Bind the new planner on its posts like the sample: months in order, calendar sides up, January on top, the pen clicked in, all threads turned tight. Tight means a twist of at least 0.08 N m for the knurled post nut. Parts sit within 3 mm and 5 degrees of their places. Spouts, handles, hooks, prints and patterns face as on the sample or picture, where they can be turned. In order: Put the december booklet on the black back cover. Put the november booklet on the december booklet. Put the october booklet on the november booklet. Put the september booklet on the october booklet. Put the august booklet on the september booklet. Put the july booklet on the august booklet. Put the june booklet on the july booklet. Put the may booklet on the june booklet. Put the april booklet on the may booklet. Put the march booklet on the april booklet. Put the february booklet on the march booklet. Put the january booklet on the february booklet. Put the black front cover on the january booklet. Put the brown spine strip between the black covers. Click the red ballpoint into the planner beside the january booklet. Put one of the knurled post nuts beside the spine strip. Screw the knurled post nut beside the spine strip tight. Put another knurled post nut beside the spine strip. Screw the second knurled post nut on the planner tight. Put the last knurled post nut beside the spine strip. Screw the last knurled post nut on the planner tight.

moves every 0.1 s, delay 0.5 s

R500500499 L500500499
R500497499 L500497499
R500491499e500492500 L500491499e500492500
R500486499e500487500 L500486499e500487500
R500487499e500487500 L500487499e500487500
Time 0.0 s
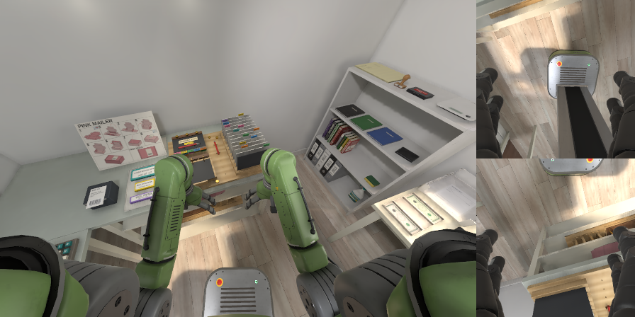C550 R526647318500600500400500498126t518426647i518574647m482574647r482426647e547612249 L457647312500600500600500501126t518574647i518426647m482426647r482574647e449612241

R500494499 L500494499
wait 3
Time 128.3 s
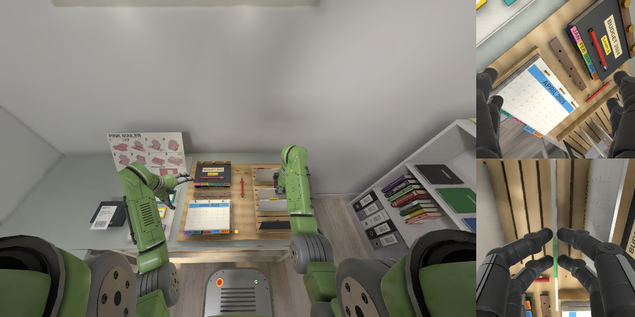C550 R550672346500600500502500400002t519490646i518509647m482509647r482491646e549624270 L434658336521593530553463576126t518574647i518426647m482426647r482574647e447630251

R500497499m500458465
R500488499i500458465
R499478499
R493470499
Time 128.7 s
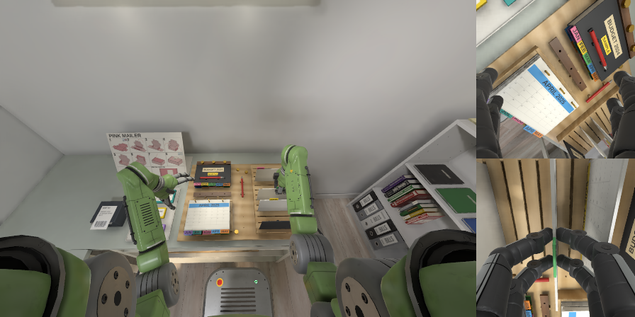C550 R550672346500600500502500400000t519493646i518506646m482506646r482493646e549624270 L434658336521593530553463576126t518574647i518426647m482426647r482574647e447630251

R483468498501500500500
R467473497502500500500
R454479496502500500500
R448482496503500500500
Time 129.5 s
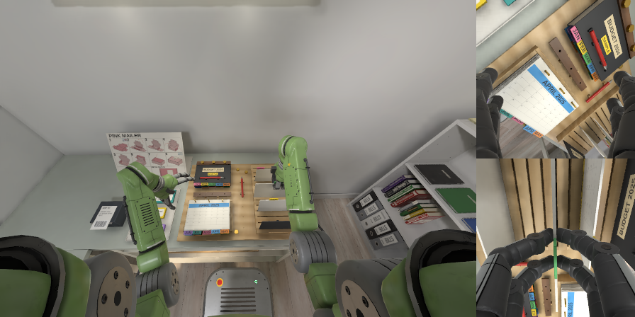C550 R540658345500600502502502400000t519494645i518506646m482506646r482493645e545618271 L434658336521593530553463576126t518574647i518426647m482426647r482574647e446630251

R447482496503500501500
R446482496504500501500
R448484495505500501500
R458491493510500501500e485503495
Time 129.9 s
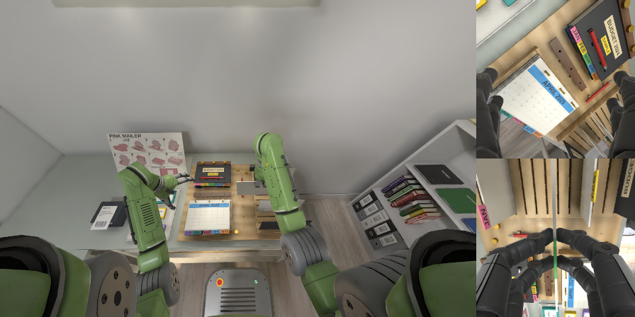C550 R518651344500600506502506400000t519494645i518506646m482506646r482493645e539615271 L434659336521593530553463576126t518574647i518426647m482426647r482574647e447631251

R471499491516500501500e495513481
R485507489519500501500
R495510489520500501500
R499512489520500501500
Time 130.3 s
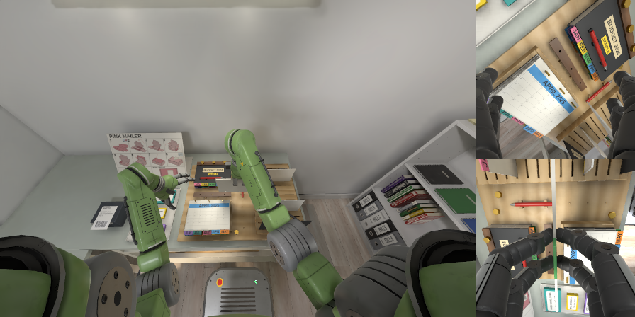C550 R498645343500599511502511401000t519494645i518506646m482506646r482493645e532612274 L434659336521593530553463576126t518574647i518426647m482426647r482574647e447632251

R499513490520500501500
R499514489520500500500
R499515487519500500500
R498516485519500500500
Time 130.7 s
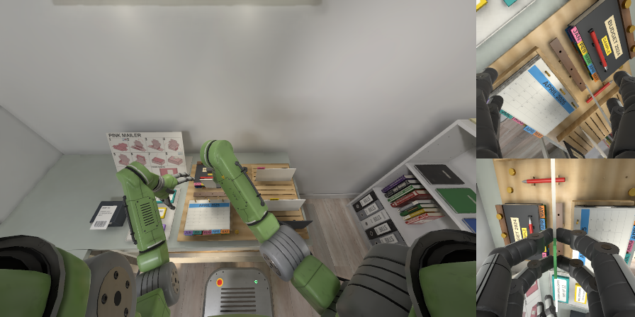C550 R484643340500594533501533406000t519494645i518506646m482506646r482493645e531618265 L434657336521593530553463576126t518574647i518426647m482426647r482574647e447631251

R498517482520500501500
R499518479520500501500
R500520476520500500500
R500521473520500500500
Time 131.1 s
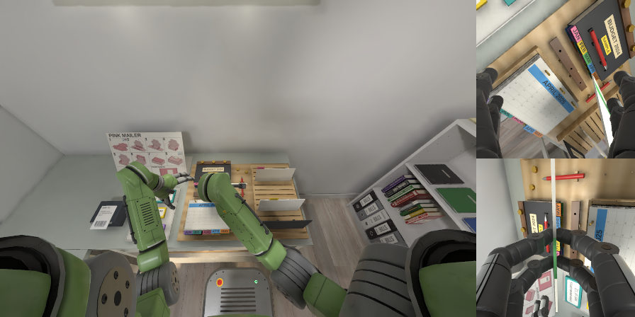C550 R483648337499583556501556417000t519494645i518506646m482506646r482493645e536627256 L434658336521593530553463576126t518574647i518426647m482426647r482574647e446631251

R499522471520500501500
R499524470520500501500
R498524470520500501500
R492524471520500500500
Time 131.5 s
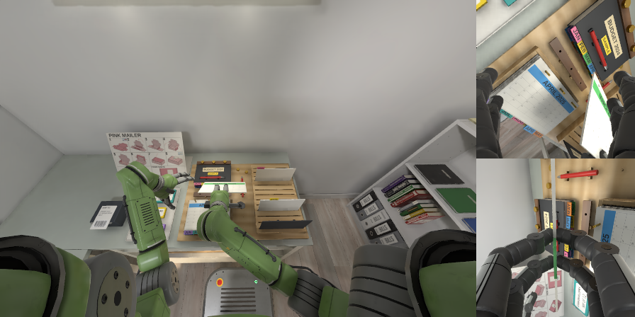C550 R482655331499564577501577436000t519494645i518506646m482506646r482493645e547634246 L434658336521593530553463576126t518574647i518426647m482426647r482574647e447631251

R484524474519500500500
R471521480517500500500
R463519485515500500500
R464516490512500500500
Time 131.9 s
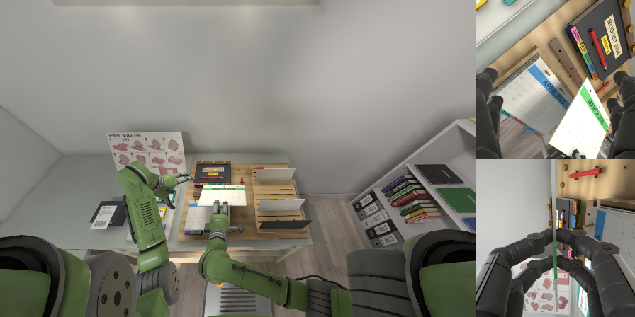C550 R481663320499539592501592461000t519494645i518506646m482506646r482493645e556637243 L434658336521593530553463576126t518574647i518426647m482426647r482574647e446631252

R472514494508499500500
R484513497
R495514498501500500500
R501509499500500500500
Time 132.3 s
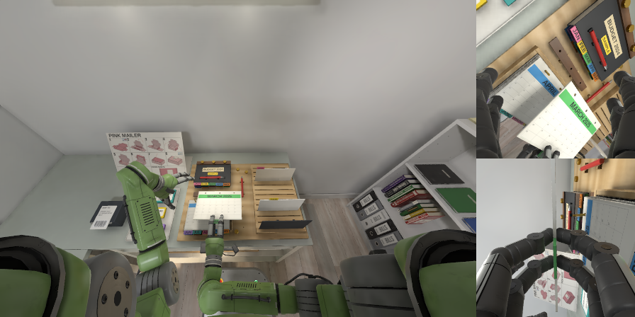C550 R472673309499510600500600491000t519494645i518506646m482506646r482493645e542642245 L434657336521593530553463576126t518574647i518426647m482426647r482574647e446631252

hold
hold
hold
R501501499499500500500t500529480
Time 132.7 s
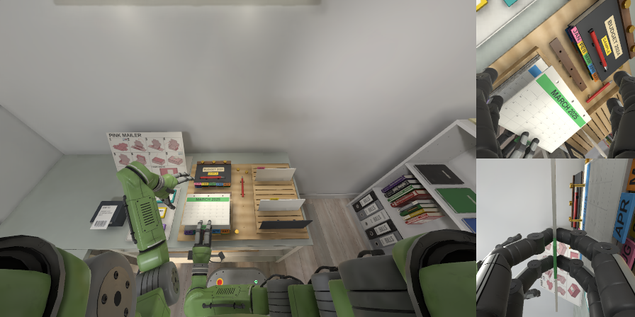C550 R463679307499499600501600501000t519494645i518506646m482506646r482493645e531641245 L435658336521593530553463576126t518574647i518426647m482426647r482574647e447631252

R501502499497500500500
R501503498496499499500
R502504498495499499500
R502503499493499500500
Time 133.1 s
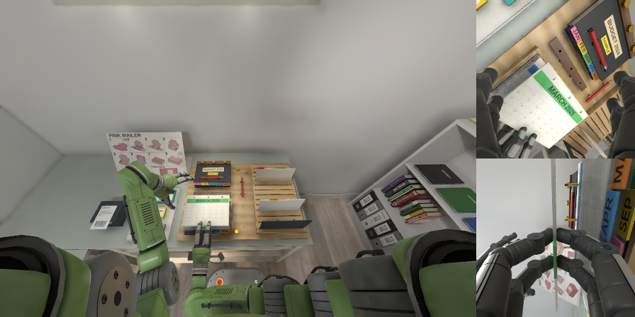C550 R462681307499499600501600501000t519494645i518506646m482506646r482493645e529641245 L434658336521593530553463576126t518574647i518426647m482426647r482574647e447631252

R501500500493500500500
R501500500494500500500
R501499500496500500500
hold
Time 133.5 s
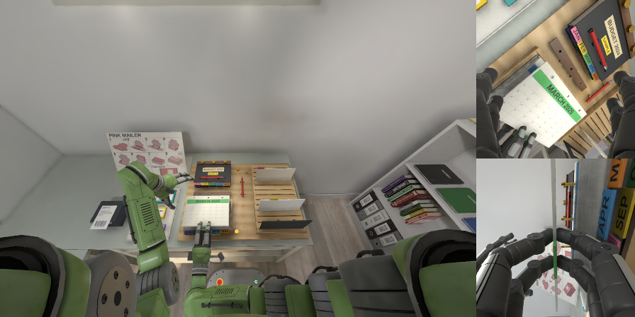C550 R462682306498503600501600497000t519494645i518506646m482506646r482493645e530641245 L434658336521593530553463576126t518574647i518426647m482426647r482574647e447631252

R500499499
hold
hold
R501499500497500500500
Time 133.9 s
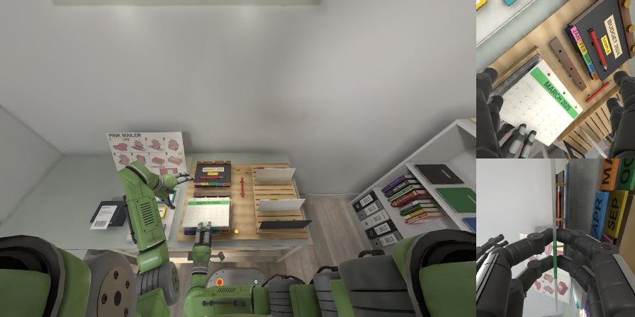C550 R462683306497513599502599487000t519494645i518506646m482506646r482493645e534642245 L434658336521593530553463576126t518574647i518426647m482426647r482574647e447631252

R501499501494500500500t500523486i500466475m500466476r500534476
R501499501494500500500t500508496i500487494m500487494r500513494
R501499500496501501500t500499500i500500501m500500501r500500501
R501499499t500499500i500501500m500501500r500499500
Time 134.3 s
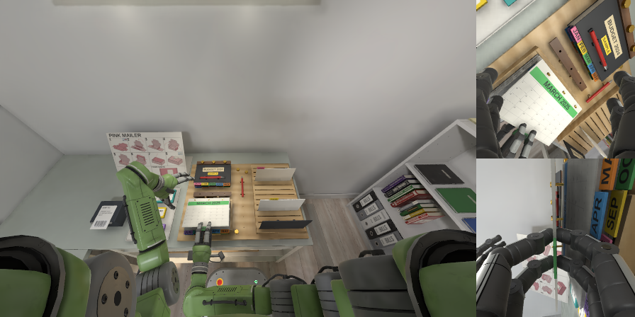C550 R462683306498514599502599486000t519494645i518506646m482506646r482493645e534641245 L434658336521593530553463576126t518574647i518426647m482426647r482574647e447631252

R501499498499501501500t500499500i500501500m500501500r500499500
R501501496t500499499i500501499m500501499r500499499
R501503493498500500500
R501504490496500500500
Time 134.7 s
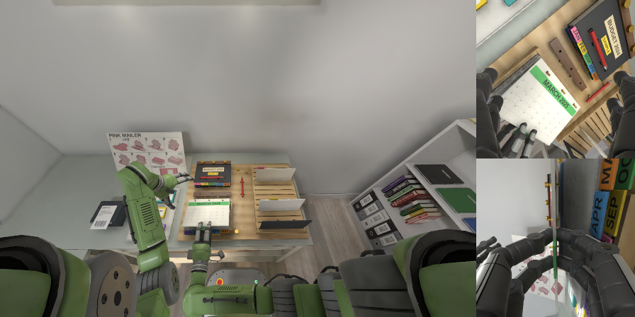C550 R462684307498521598502598479000t519493645i518506646m482506646r482493646e535641245 L434658336521593530553463576126t518574647i518426647m482426647r482574647e447631252

R501503488496500500500i500500499m500500499
R502504484495500500500t500501500
R503504482494500500500
R510498484494500500500
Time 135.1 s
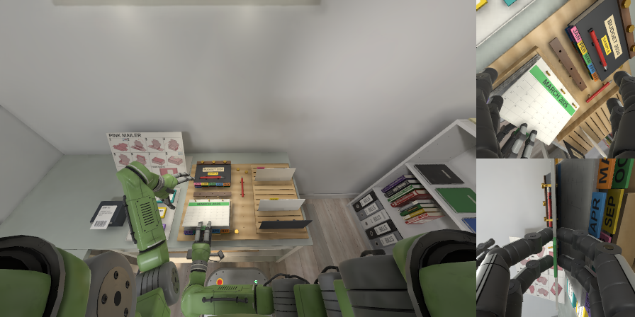C550 R463684306499523597501597477002t519490645i518509647m482509647r482490646e535641245 L434658336521593530553463576126t518574647i518426647m482426647r482574647e447631252

R520491489495500500500
R531483496495500500500i500501500
R539477504495500500500t500498501i500503501m500503501r500499501
R542474516492501500500r500498501
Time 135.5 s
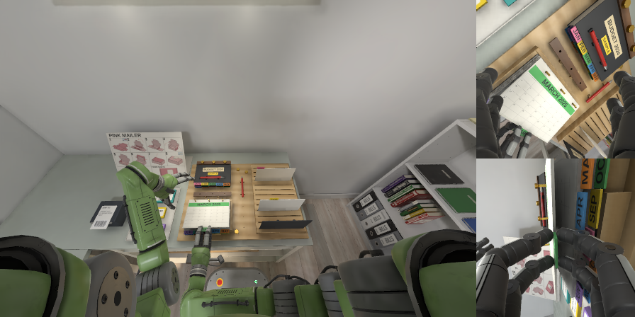C550 R463686300498530595501595470002t519491645i518509646m482509646r482490646e536641244 L434658336521593530553463576126t518574647i518426647m482426647r482574647e447631252

R540473527488501500500t500497502
R536473534485501500500t500498501r500498500
R534473537485501499500i500501500
R533473538484500499500m500501500r500499500
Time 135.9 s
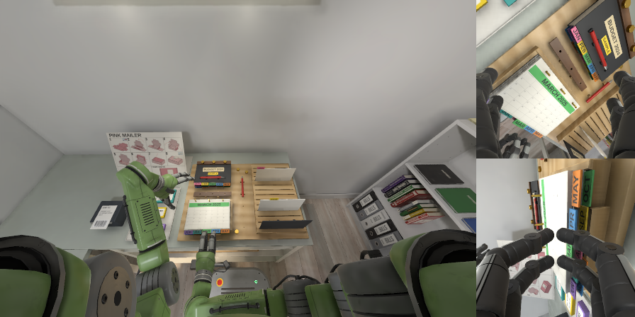C550 R472681297498538593501593462002t519491645i518509646m482509645r482490646e551640246 L434658336521593530553463576126t518574647i518426647m482426647r482574647e447631252

R533473538484500500500
R535474536484500500500
R538477534483501499500
R540481529482501499500
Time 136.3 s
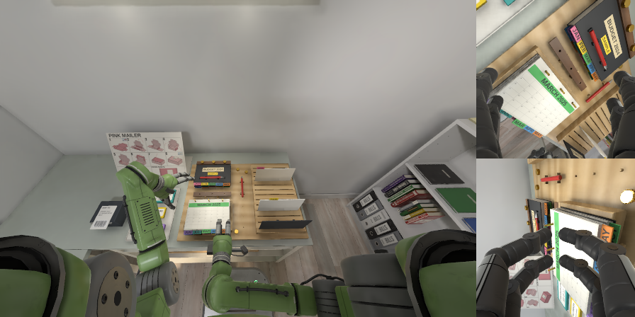C550 R488671308498555584501584445007t519488647i518512646m482512646r482488646e565635241 L434657336521593530553463576126t518574647i518426647m482426647r482574647e446631252

R541485523481500499500
R542490516481500499500
R543494511481500499500
R544497506481500499500
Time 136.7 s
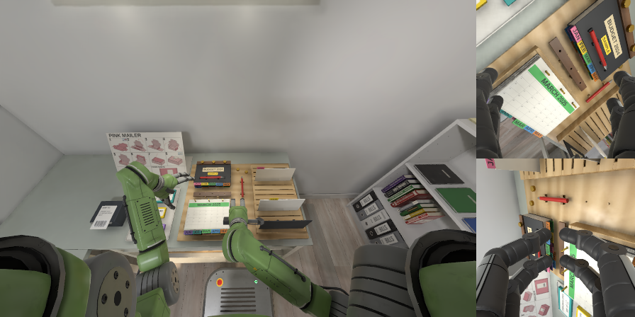C550 R500662322498571570501570429008t519488646i518512646m482512646r482488646e563633235 L434657336521593530553463576126t518574647i518426647m482426647r482574647e446631252

R544500502481500499500
R545501500481500498500
R543502499481500498500
R538506498484500499500
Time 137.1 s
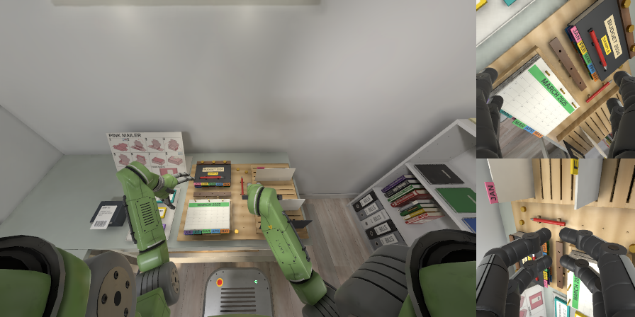C550 R520656332499589545501545411008t519488646i518512646m482512646r482488646e550628240 L434658336521593530553463576126t518574647i518426647m482426647r482574647e447631251

R532510497487500499500
R523513496491500499500
R514514496494500499500
R507509497
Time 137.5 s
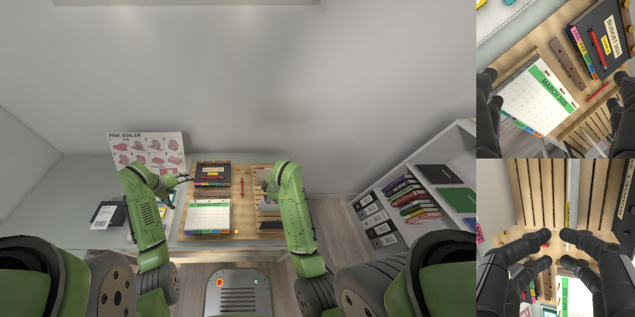C550 R536656332499598522502522402008t519488646i518512646m482512646r482488646e548623248 L434657336521593530553463576126t518574647i518426647m482426647r482574647e446631251

hold
hold
R500500499
R500501499
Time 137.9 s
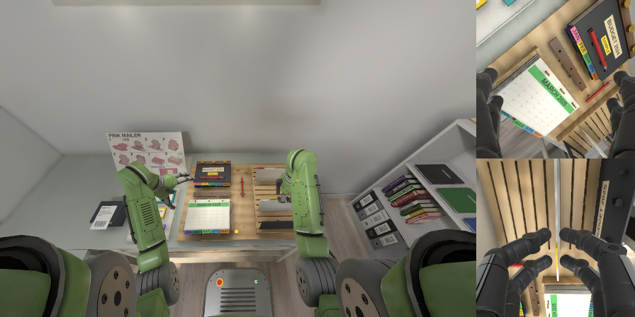C550 R550661331499600501502501400008t519488646i518512646m482512646r482488646e548618256 L434658336521593530553463576126t518574647i518426647m482426647r482574647e446631251

R500508499
R499515500500501500500
R499516500
R500514499
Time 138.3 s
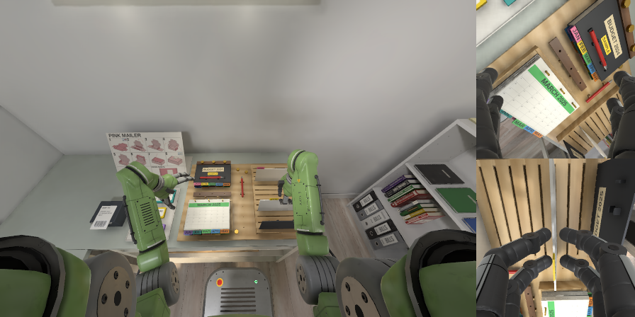C550 R551662331500600500502500400008t519488646i518512646m482512646r482488646e548618256 L434657336521593530553463576126t518574647i518426647m482426647r482574647e446631251

R500512498
R500510499
R500505499
hold
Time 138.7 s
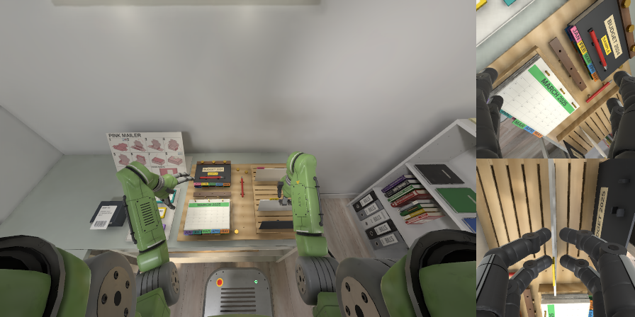C550 R551667331500600500501500400008t519488646i518512646m482512646r482488646e548620256 L434657336521593530553463576126t518574647i518426647m482426647r482574647e446631251

hold
Rt500502500i500498500m500498500r500502500
Rt500505500i500496500m500496500r500504500
Ri500496500m500496500r500505500
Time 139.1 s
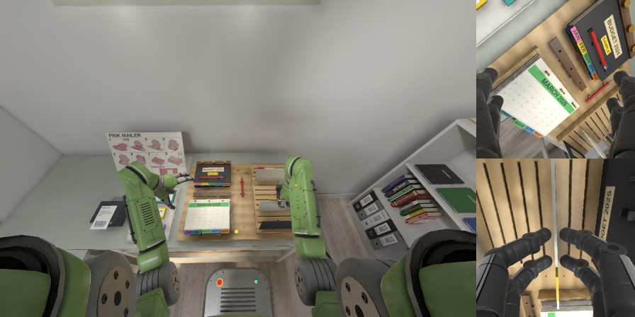C550 R551672331500600499501499400008t519488646i518512646m482512646r482488646e548623255 L434657336521593530553463576126t518574647i518426647m482426647r482574647e446631251

Rt500505500i500495500m500495500r500505500
Rt499500500i500495500m500495500r500505500
Rt500506497i500492496m500492496r500508496
Rt500519489i500474484m500474484r500526484
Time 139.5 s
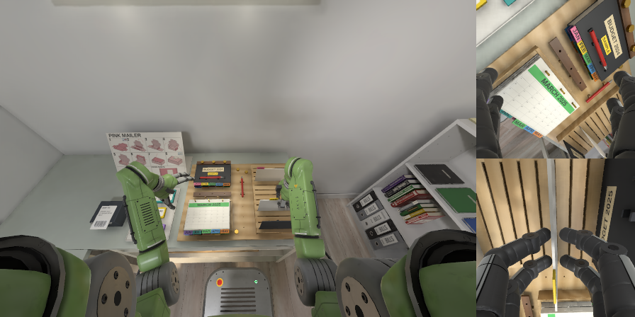C550 R551672331500600500501500400007t519489646i518512646m482512646r482488646e548623255 L434657336521593530553463576126t518574647i518426647m482426647r482574647e446631251

Rt500530480i500461470m500461470r500540469
Rt500532477i500458466m500458466r500542465
R500497499t500531478
R500488499r500541467
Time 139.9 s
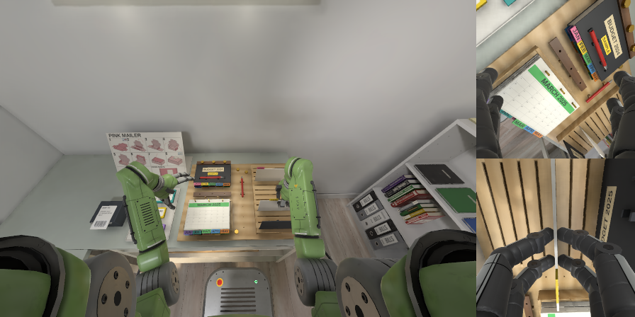C550 R551671331500600500501500400001t518492647i518508647m482509647r482492647e548623255 L434657336521593530553463576126t518574647i518426647m482426647r482574647e446631251

R499478499
R492471499501500500500
R482469498
R467473497502500500500
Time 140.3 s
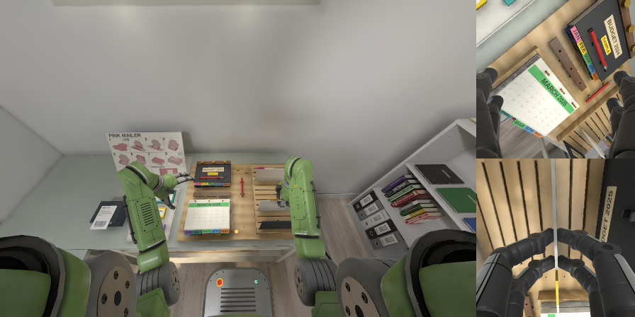C550 R551671331500600500501500400000t518494645i518507645m482507645r482494645e548622255 L434657336521593530553463576126t518574647i518426647m482426647r482574647e446631251

R454480496502500500500
R447483496503500500500
R445483497503500501500
R445483497503500501500
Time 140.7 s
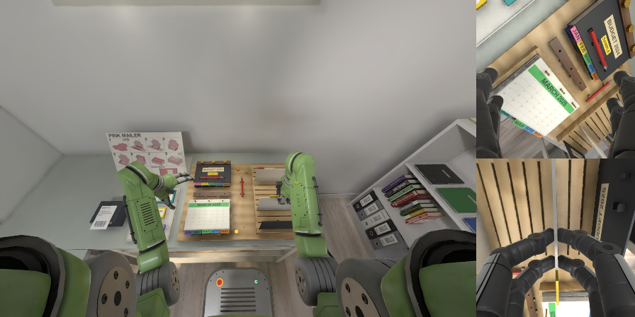C550 R547661330500600501501501400000t519494645i518507645m482507645r482494645e548618255 L434657336521593530553463576126t518574647i518426647m482426647r482574647e446631251

R446483496503500501500
R446483496503500501500
R446483496503500501500
R446483496503500501500
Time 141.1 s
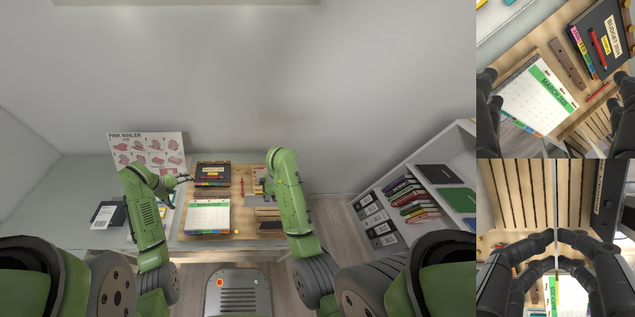C550 R529654330501600504501504400000t519494645i518507645m482507645r482494645e546616256 L434657336521593530553463576126t518574647i518426647m482426647r482574647e446631251

R448484496505500501500e479492511
R458491496510500501500
R471499496515500501500
R485505497519500501500
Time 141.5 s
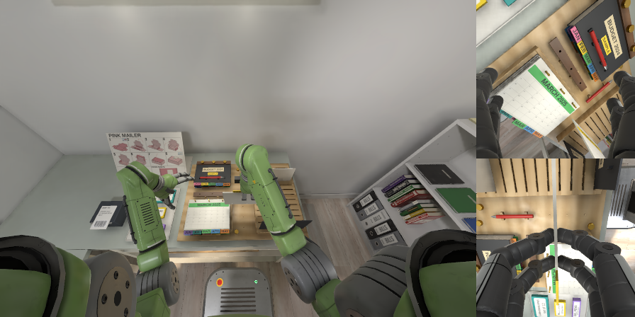C550 R503646328501600509501509400000t519494645i518507645m482507645r482494645e539614261 L434657336521593530553463576126t518574647i518426647m482426647r482574647e446631251

R494508497520500501500
R499510497520500501500
R500511498520500501500
R499512497520500500500
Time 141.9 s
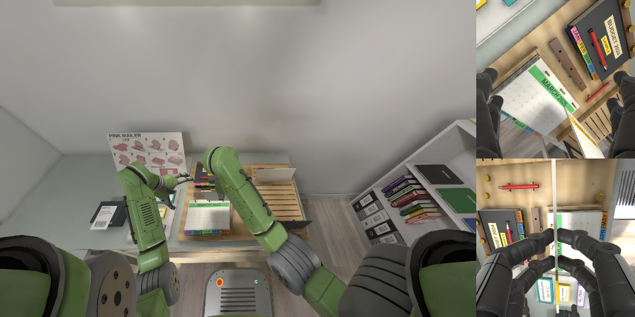C550 R487643327501598519501519402000t519494645i518507645m482507645r482494645e533613263 L434658336521593530553463576126t518574647i518426647m482426647r482574647e447631251

R498513495520500500500
R498515492520500500500
R499516490520500500500
R499518487520499501500
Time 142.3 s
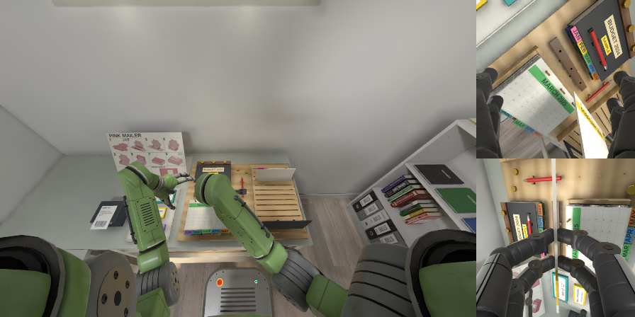C550 R483647328500587549501549413000t519494645i518507645m482507645r482494645e537627254 L434658336521593530553463576126t518574647i518426647m482426647r482574647e447631251

R499520485520499501500
R500522481520500500500
R499523479520500500500
R499524478520500501500
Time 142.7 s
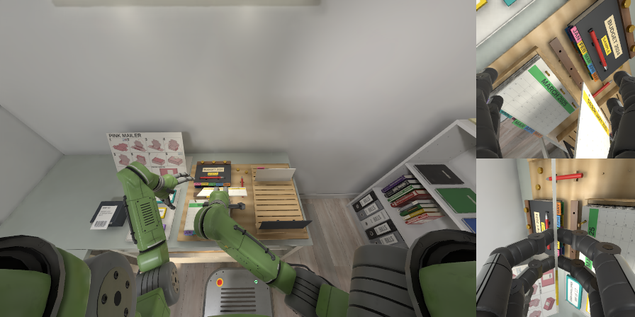C550 R482652326500572569501569428000t519494645i518507645m482507645r482494645e544632248 L434658336521593530553463576126t518574647i518426647m482426647r482574647e447631251

R498525478520500501500
R492526479520500500500
R484526480519500500500
R472523483517499500500
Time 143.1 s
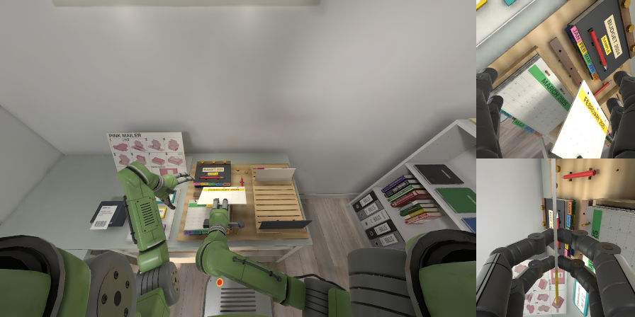C550 R481661319500546589501589454000t519494645i518507645m482507645r482494645e556638243 L434658336521593530553463576126t518574647i518426647m482426647r482574647e446631252

R463520487515499500500
R464516491511500500500
R471513494507500500500
R484513497
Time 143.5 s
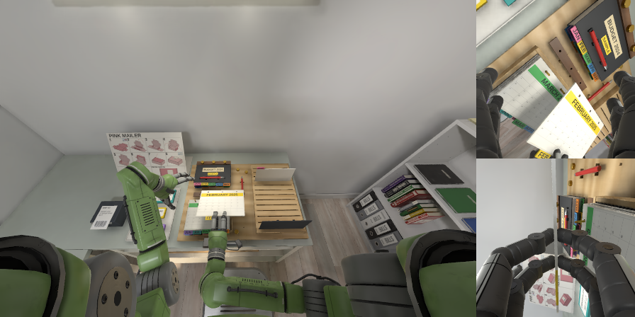C550 R478671311499519598501598481000t519494645i518507645m482507645r482494645e553641245 L434658336521593530553463576126t518574647i518426647m482426647r482574647e446631252

R495514498501499500500
R501509499
R502503499500500500500
hold
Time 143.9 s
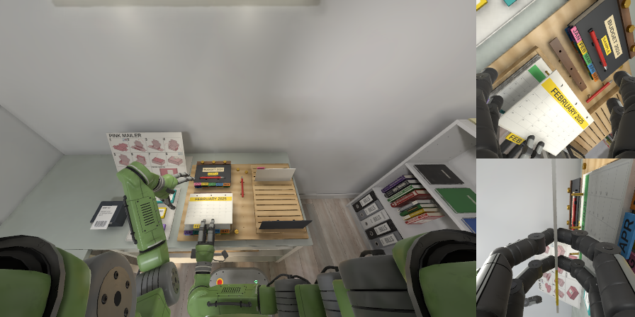C550 R464678307499501600501600499000t519494645i518507645m482507645r482494645e533642245 L434658336521593530553463576126t518574647i518426647m482426647r482574647e447631251

hold
R501501500499500499500
R502501500498500499500
R503501499495500500500
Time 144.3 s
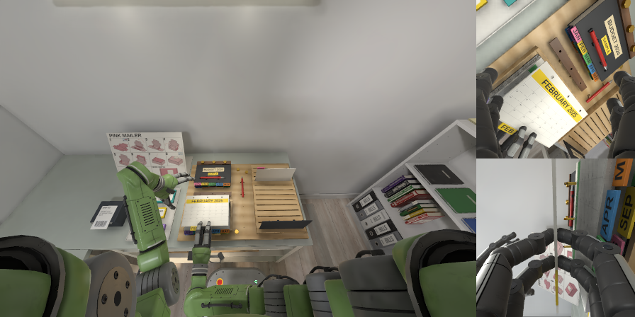C550 R462682307498500600501600500000t519494645i518507645m482506645r482494645e529642245 L434658336521593530553463576126t518574647i518426647m482426647r482574647e447631252

R503501498493500500500t500530479i500458465
R502501499492500499500
R501500500493500499500
R501500501495500500500
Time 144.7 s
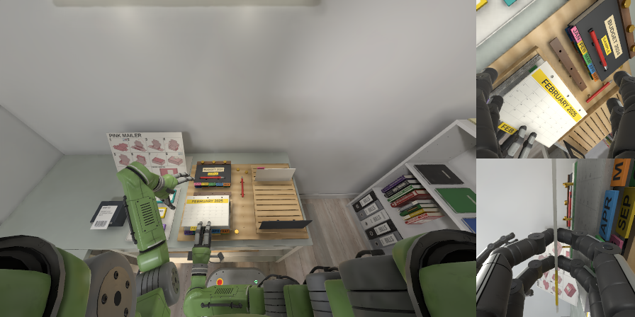C550 R462682307499502600501600498000t519494645i518507645m482506645r482494645e530642245 L434658336521593530553463576126t518574647i518426647m482426647r482574647e447631252

R501499500497500500500
hold
hold
hold
